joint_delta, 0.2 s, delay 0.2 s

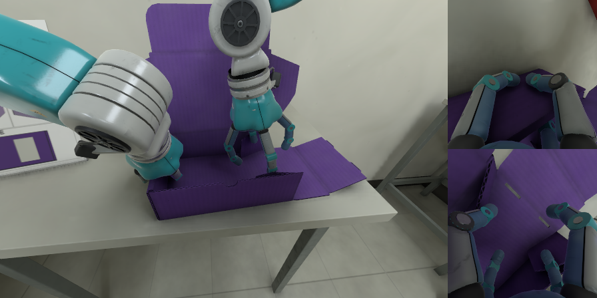R joints 102 23 -115 93 101 -64 -101, 414 -109 61, 0 -26 -96, -100 -7 2, 82, tips 0 -48 123, 47 0 123, 0 47 124, -47 0 124. L joints 74 28 -96 110 -143 84 154, 428 85 28, 53 9 -84, 57 70 44, 14, tips 0 16 123, 14 0 123, 0 -11 123, -10 0 122. Torso joints 467. Base. Head -6 38. Camera 161 -8 272, 78 -8 -62, -10 -99 0

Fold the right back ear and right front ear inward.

R528564517545519487520507t500497500i504500500m500505499r496500500 L493485487489477511518487t500491495i487500494m500512494r511500494
